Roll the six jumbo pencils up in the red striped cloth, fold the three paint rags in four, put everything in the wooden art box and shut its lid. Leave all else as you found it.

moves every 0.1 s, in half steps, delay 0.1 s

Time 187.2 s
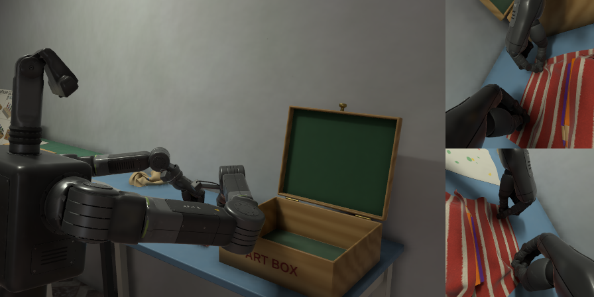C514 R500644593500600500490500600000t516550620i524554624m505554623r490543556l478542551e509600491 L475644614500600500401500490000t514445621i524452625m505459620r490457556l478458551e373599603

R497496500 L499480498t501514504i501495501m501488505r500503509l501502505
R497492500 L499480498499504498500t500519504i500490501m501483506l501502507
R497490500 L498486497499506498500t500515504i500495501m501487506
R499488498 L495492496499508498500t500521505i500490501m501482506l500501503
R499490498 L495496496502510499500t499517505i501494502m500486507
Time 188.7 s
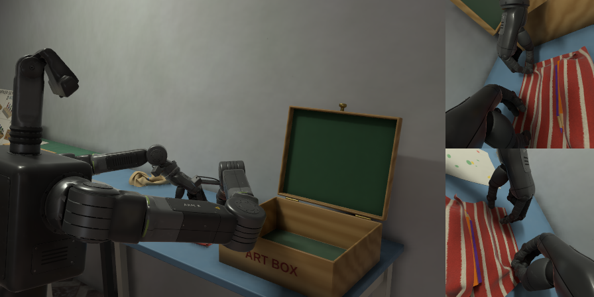C514 R500641593500600500490500600000t516550619i524555624m505554623r490543556l478542551e509599491 L473641613503600499400503508037t514479623i525427626m506427625r490460566l479461560e372599603

Lt501504501i499497500
Li499499500m501499500
hold
R499496498t501511495i497492497m501492497r500500501 L499498498501494502500
R499494498t500500501i499498499m501498499r500499504l500499501 L497496500501484504500
R499492498497504500500t499486504i500505501m501506501r500498508l501499504 L497494500499478508500t500499500
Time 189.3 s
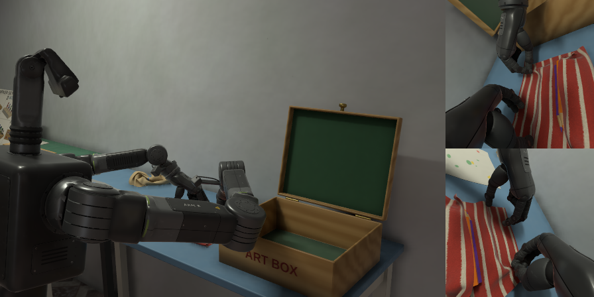C514 R500641593500600500490500600000t517550620i523556624m506554624r490542556l478542551e509598491 L473641613502600499400502507048t515485624i524422626m507422625r490460566l479461560e372599603

R499496496496512501500t498480505i500508501m500510502r500499505l501498505 L496494501497476510500
R499498496493518501500t498481504i500505501m500508502 L497494500497476510500
R501498494490520500500t499487501i500507500m500508501r500500502 L496494501500476510500
R499492496488518501500t500496500i500503500m500503500l500500502 L497494502500476510500
R501492494490518503500t500495500i500506500m500506500r500500502 L497494502500476510500
